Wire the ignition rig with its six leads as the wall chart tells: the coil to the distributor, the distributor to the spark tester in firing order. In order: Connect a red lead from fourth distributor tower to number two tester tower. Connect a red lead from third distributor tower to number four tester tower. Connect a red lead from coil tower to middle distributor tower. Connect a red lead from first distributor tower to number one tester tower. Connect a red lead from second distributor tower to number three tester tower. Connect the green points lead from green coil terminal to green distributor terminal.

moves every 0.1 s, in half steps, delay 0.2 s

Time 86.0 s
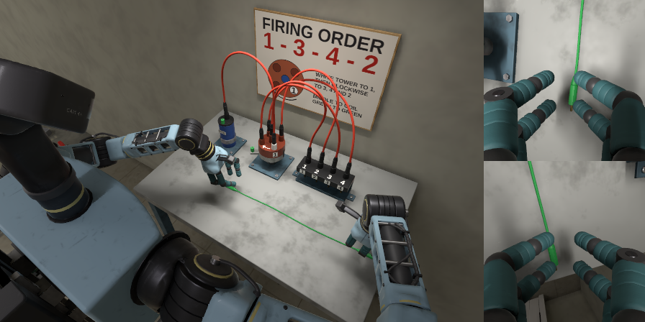C546 R569684348515596524560471575020t518482631i519518631m481518631r481482631e543618261 L480684405538592509453528416019t518517631i519482631m481483631r481518631e384651409

R493510486491490484500 L489508495508504510500
hold
hold
L498500499
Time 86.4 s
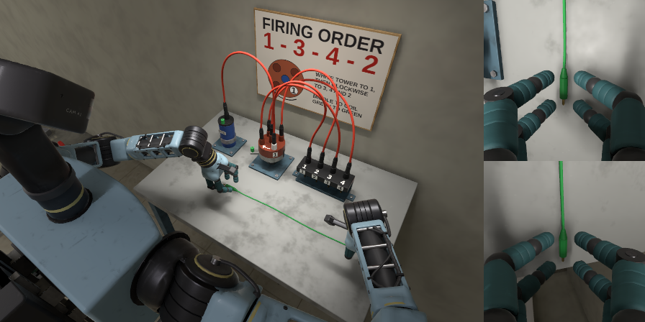C546 R568687345525595519550470581020t518482631i519518631m481518631r481482631e543618260 L478686404531594513448529420019t518517631i519482631m481483631r481518631e387651409

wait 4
L497500501
hold
hold
L497500498t500490499i500507499
hold
Lt500490499i500507499
Lt500495499i500507499
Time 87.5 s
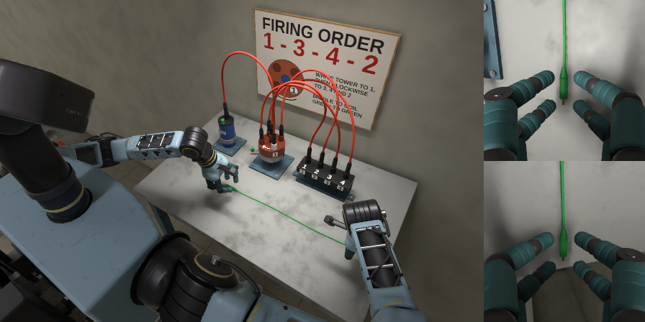C546 R568687345525595519550470581020t518482631i519518631m481518631r481482631e543618260 L478687404531594513448528419012t518513631i519485631m481483631r481518631e387651409

Li500507499
Li500506499
Li500504499
hold
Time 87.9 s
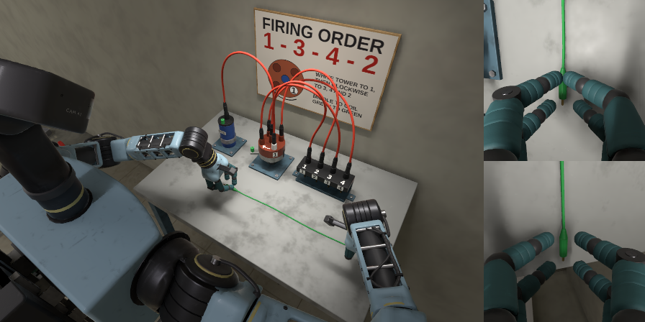C546 R568687345525595519550470581020t518482631i519518631m481518631r481482631e543618260 L478687404531594513448528419000t518506630i519492630m481483631r481518631e387651409

hold
Rt500509500i500495500
hold
Rt500509499i500494500
Rt500506499i500494499
Rt500504499i500493499
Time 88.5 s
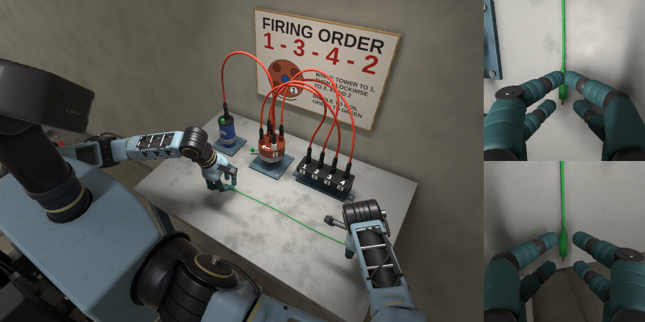C546 R568687345525595519550470581008t518490631i519514631m481518631r481482631e543618260 L478687404531594513448528419000t518506630i519493630m481483631r481518631e387651409

Ri500493498
hold
Ri500496499
hold
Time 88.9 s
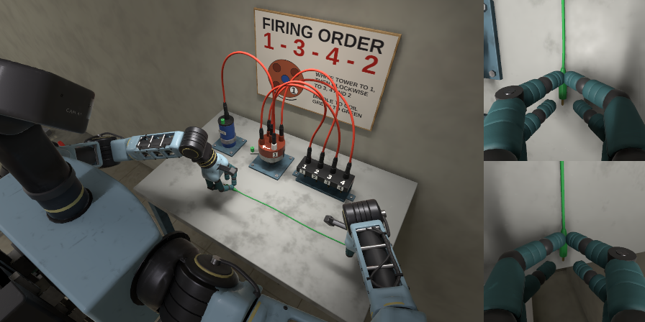C546 R568687345525595519550470581000t518494630i519508630m481518631r481482631e543618260 L478687404531594513448528419000t518506630i519493630m481483631r481518631e387651409

hold
R503506502492502512500 L507506504495500514500
R509514508483502522500 L516514508489500527500
R514522512478502529500 L522522510485500536500
R513528513477500530500 L520528509484498538500
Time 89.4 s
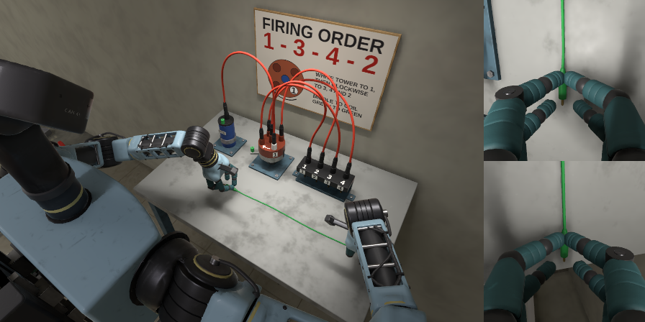C546 R569688345520597515553477582000t518493630i519507630m481518631r481482631e543621263 L479688404524596511446522419000t518506630i519493630m481483631r481518631e391651409

R506530509479500527500 L513528506486498534500
R499528504484500520500 L503526502489500527500
R496522499489500512500 L498522499494500515500
R497516498 L497516498
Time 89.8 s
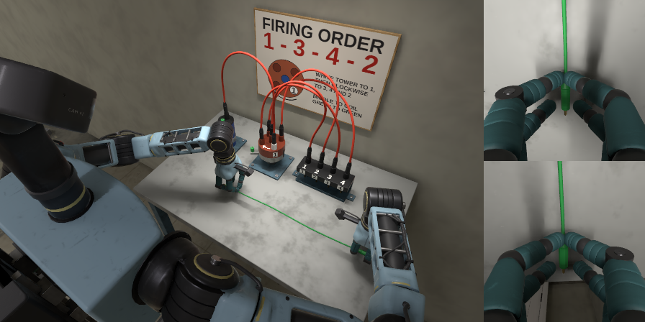C546 R571693347503600503555496583000t518493630i519507630m481518631r481482631e545627272 L482693406504600502444504417000t518506630i519493630m481483631r481518631e402649407

hold
R498504499t500502500i500497499 L498504499500500500500t500499500i500503499
Rt501502500i500495498 L497504501t500498499i500505497
Rt501503500i500494497 Li500506497
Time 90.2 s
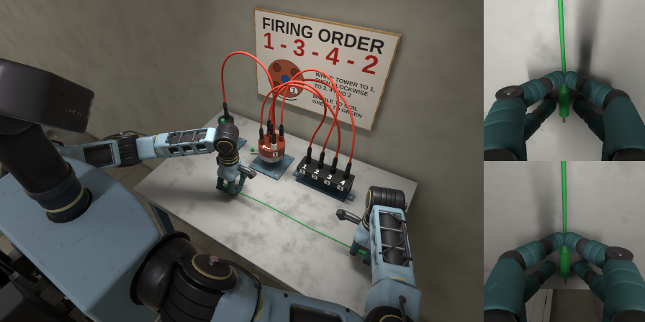C546 R571695347500600500555500584000t518494630i519506630m481518631r481482631e545629275 L482695406500600501444500417000t518506630i519493630m481483631r481518631e406648406

Ri500493497 Lt501497499i500507497
Rt500498501i500499502m500496501r500504501 Lt500502501i500501502m500506500r500495500
R498504499m500496500r500504500 L497506501
R498506499i500498501m500495500r500504500 Lt500502501i500502502r500494500
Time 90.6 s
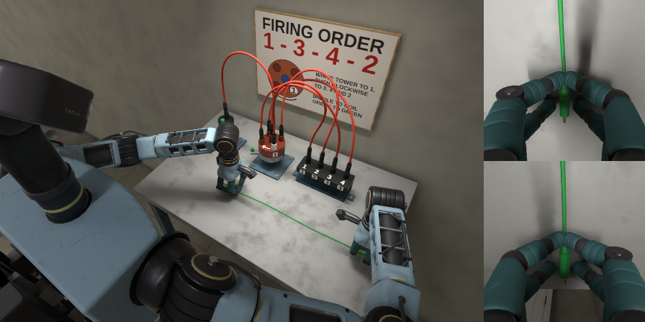C546 R571695347500600500555500584000t519494631i519505630m481517631r481483631e545629276 L482695406500600501444500417000t519506630i519495630m481483631r481517631e406648406

Ri500497501m500494500r500505500 Li500503501m500506500r500494500
Ri500496500r500505500 Li500504500m500506499
Ri500496500m500495500r500505500 Lt500499499i500502499m500503499r500497499
Rt500505498i500494497m500493497r500507497 Lt500489495i500515492m500516493r500484493
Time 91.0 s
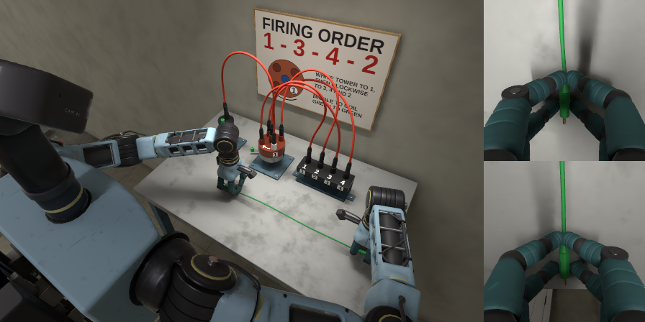C546 R571695347500600500555500584000t519492631i519504631m481513631r481487631e545629276 L482695406500600501444500417000t519509631i519496631m481488632r481513632e406648406

Rt500515493i500480489m500479490r500520490 Lt500480490i500527483m500528484r500472484
Rt500523486i500470478m500468480r500531480 Lt500475486i500534475m500535477r500464477
Rt500525485i500467475m500466478r500534478 Lt500477486i500533475r500465477
Lm500533477
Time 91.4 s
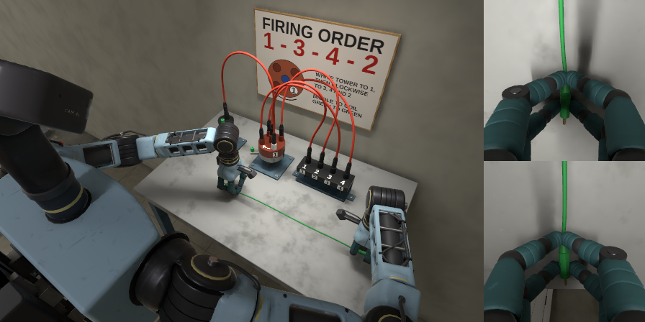C546 R571695347500600500555500583000t519493631i519503631m481511631r481489631e545629276 L482695406500600500444500417000t519507631i519497631m481490631r481512631e406648406

Rr500533478
hold
R497498498 L497498501
R497488498502502501500 L497488501498500499500
R492466494508506510500 L493466496495494489500
R487444491514514519500 L488446489487488479500t500480488i500530478m500530480r500469480
